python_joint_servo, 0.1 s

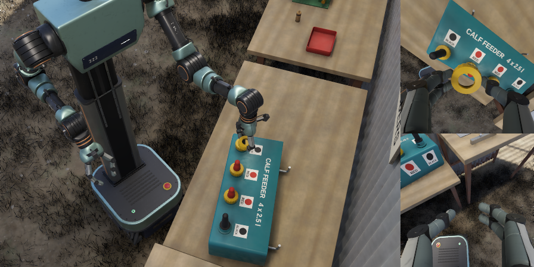R joints -45 0 132 -1 -47 92, 326 -236 233, 65 -1 -76, -2 -100 0, 42, tips 0 -31 146, 12 29 147, -12 29 147. L joints 39 -1 70 -1 -109 157, 598 236 315, 0 0 -100, 92 -40 0, 46, tips 0 31 145, 12 -32 146, -12 -32 146. Torso joints 917. Base. Camera 1230 -481 1685, -46 36 -81, 65 76 -3
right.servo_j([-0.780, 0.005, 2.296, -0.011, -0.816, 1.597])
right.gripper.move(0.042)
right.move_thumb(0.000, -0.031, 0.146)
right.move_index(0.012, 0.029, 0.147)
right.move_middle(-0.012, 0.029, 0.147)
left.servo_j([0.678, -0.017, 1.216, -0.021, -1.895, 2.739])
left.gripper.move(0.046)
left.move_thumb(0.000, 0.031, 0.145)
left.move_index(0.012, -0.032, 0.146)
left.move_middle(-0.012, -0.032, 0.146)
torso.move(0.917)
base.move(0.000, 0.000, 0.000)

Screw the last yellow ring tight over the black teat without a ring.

right.servo_j([-0.787, 0.005, 2.300, -0.010, -0.811, 1.596])
right.move_index(0.012, 0.029, 0.146)
left.servo_j([0.672, -0.018, 1.232, -0.023, -1.904, 2.738])
left.gripper.move(0.031)
left.move_thumb(0.000, 0.005, 0.136)
left.move_index(0.012, -0.011, 0.142)
left.move_middle(-0.012, -0.012, 0.141)
base.move(0.042, -0.024, -0.101)
